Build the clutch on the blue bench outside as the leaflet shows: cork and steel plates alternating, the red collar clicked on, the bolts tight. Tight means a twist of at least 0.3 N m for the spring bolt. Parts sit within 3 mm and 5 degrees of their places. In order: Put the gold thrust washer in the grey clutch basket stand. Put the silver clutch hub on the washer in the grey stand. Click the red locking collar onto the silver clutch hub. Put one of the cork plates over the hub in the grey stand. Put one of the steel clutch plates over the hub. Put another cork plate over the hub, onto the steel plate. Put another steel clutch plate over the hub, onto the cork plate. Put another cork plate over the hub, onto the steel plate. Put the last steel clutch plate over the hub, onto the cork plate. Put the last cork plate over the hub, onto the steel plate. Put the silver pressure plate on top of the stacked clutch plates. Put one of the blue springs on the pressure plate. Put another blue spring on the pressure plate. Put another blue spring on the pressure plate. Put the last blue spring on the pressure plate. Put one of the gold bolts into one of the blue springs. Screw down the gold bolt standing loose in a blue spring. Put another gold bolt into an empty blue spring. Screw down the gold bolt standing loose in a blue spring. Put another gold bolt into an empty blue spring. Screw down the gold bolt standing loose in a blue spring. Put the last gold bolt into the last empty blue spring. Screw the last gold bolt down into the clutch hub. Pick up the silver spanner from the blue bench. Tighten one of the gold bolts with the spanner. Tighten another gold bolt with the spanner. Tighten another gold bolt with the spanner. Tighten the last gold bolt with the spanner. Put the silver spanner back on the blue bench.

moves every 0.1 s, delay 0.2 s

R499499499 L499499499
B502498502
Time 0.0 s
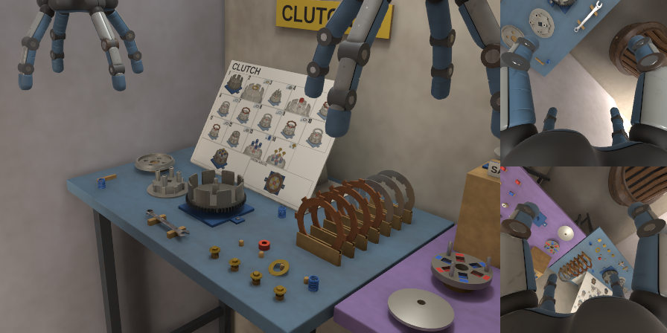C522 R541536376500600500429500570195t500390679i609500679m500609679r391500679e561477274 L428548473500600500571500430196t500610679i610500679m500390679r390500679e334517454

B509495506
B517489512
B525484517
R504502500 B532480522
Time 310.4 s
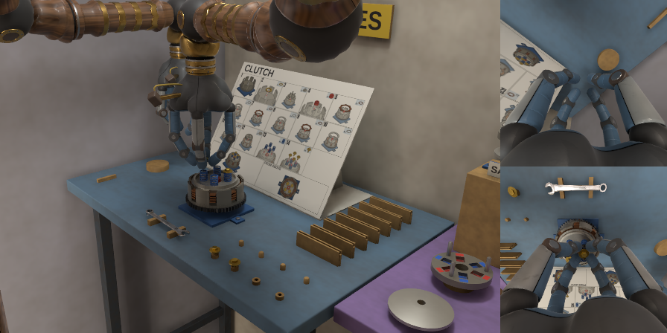C522 R480596492501600500507500600018t500482679i519500679m500520678r481500679e521515396 L462598555500600500420500439026t500523679i523500679m500477679r477500679e391521479

R501503498500500510500
R502504498500499513500
R503504498500499513500
R501505498500499509500
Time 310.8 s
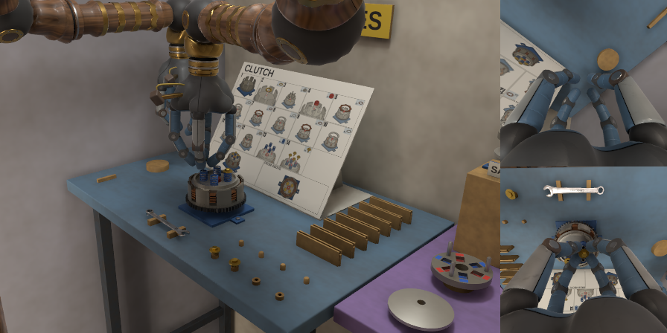C522 R479597492492600500506501600018t500482679i519500679m500520678r481500679e524518394 L462598556500600500420500439026t500523679i523500679m500477679r477500679e391521479

R500507498
R499507498
R500505498
R500502498
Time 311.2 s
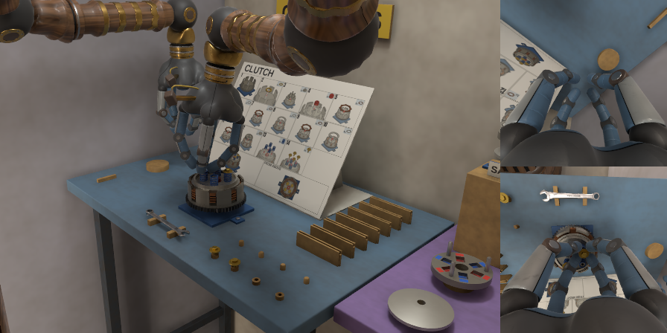C522 R479600492481598499505502600018t500482679i519500679m500519678r481500679e525519393 L462598556500600500420500439026t500523679i523500679m500477679r477500679e391521479

Rm500500501r501501500
Rm500501500
hold
hold
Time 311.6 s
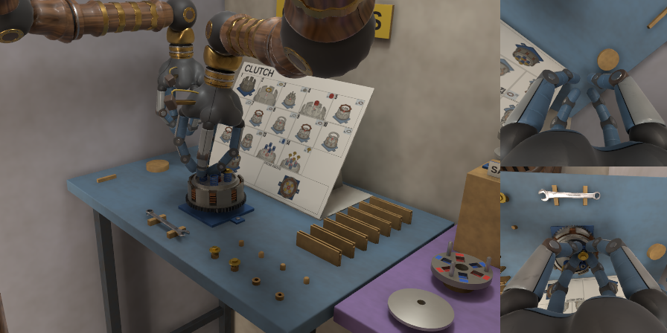C522 R479601492481598499505502600016t500483678i519500678m500519678r482500678e524520393 L462598555500600500420500439026t500523679i523500679m500477679r477500679e391521479

hold
hold
R500497498
R500494498m500499500
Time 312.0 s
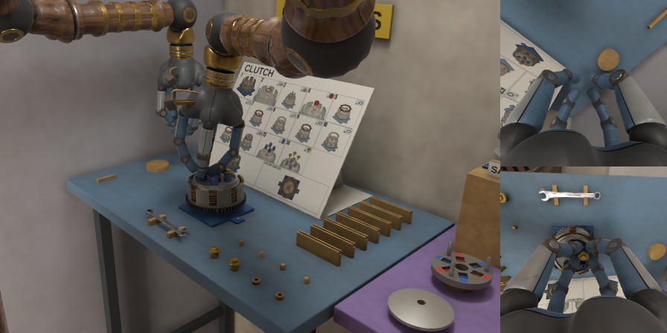C522 R479601492482598499505502600017t500483678i519500678m500519678r482500679e524520393 L462598556500600500420500439026t500523679i523500679m500477679r477500679e391521479

R500492498
R500491498
R500490498
R500490498
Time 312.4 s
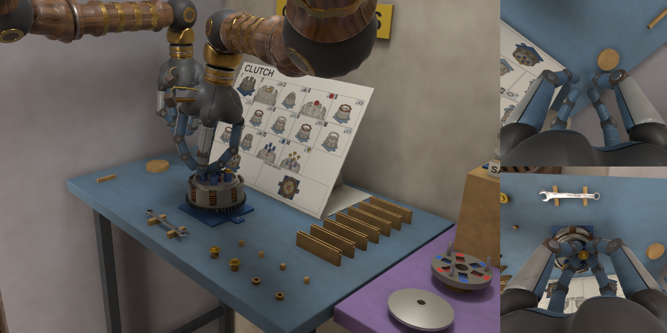C522 R479599492481598499505501600017t500483678i519500678m500519678r482500679e525519392 L462598556500600500420500439026t500523679i523500679m500477679r477500679e391521479

R500493498
hold
hold
R499506499499500497500
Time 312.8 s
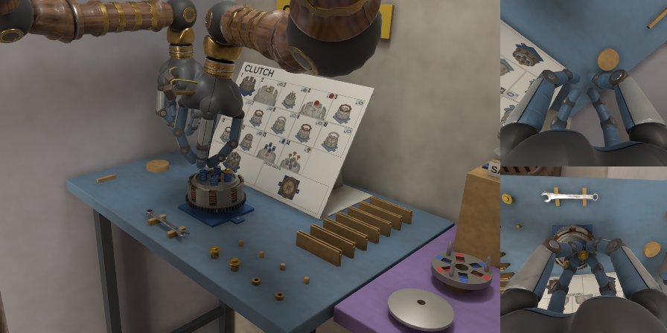C522 R479596492481598499505502600016t500483678i519500678m500519678r482500679e526519393 L462598556500600500420500439026t500523679i523500679m500477679r477500679e391521479

R499512500499499495500
R499512499
R500508499
R501506498
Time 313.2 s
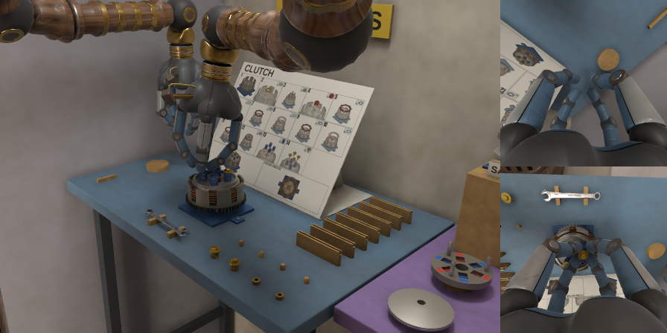C522 R479599492485599498504503600016t500483678i519500678m500519678r482500679e522518394 L462598556500600500420500439026t500523679i523500679m500477679r477500679e391521479

R500505498
hold
hold
hold
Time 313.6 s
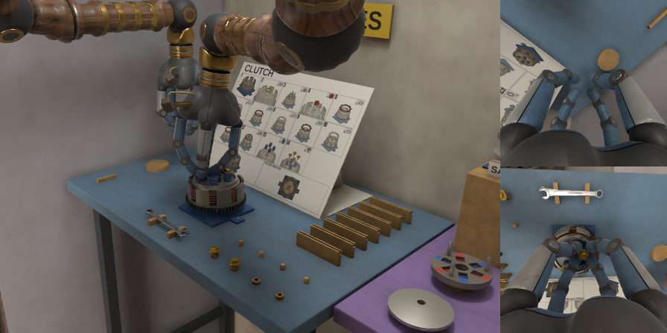C522 R479602492486599498504503600016t500483678i519500678m500519678r483500678e521518394 L462598555500600500420500439026t500523679i523500679m500477679r477500679e391521479

R500501498500500500500
Rt500499500i501500500m500501500
Rt500498500i502500500m500502500r498500500
Rt500498500i503500500m500503500r497500500
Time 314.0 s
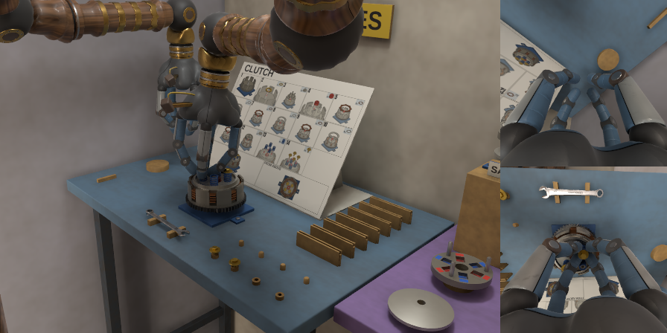C522 R480602492487599498504503600017t500482679i519500678m500519678r483500678e521518395 L462598555500600500420500439026t500523679i523500679m500477679r477500679e391521479

Rt500498500i503500500m500503500r496500500
Rt500498500m500501500r495500501
Ri501500500
Rr495501501
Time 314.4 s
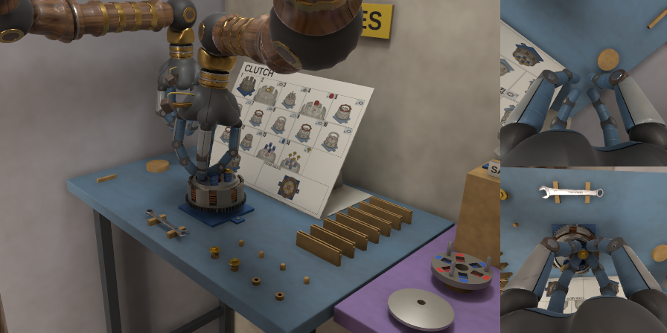C522 R479602492487599498504503600022t500480679i521500678m500521678r482500677e521518395 L462598556500600500420500439026t500523679i523500679m500477679r477500679e391521479

hold
Rr495501502
Rr494501502
hold
Rr494501502
Rr494501503
hold
Rr493501503
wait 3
Rr492501503
hold
hold
Rr492502503
hold
Rr491502503
R501501498
hold
hold
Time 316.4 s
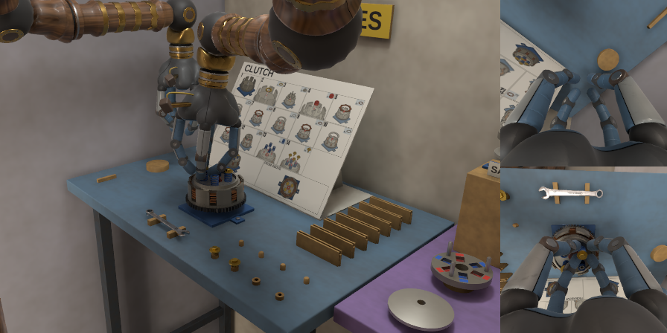C522 R479602492487599498504503600023t500479679i522500678m500521678r479501678e521518395 L462598555500600500420500439026t500523679i523500679m500477679r477500679e391521479

R501496498501500497500
R500491498501500493500
R499488498501500491500r493500503
R497488498502500492500t500499500r501499500
R498492498501500495500m500501500r505498498
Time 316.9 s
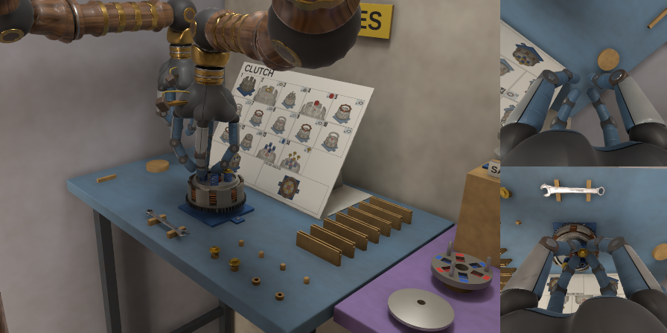C522 R479599492496600499504501600023t500479679i522500678m500521678r472502681e520517395 L462598556500600500420500440026t500523679i523500679m500477679r477500679e391521479

Rm500501501
hold
Rm500501501
R500499498501497500500t500502500i498500500m500498500r503500500
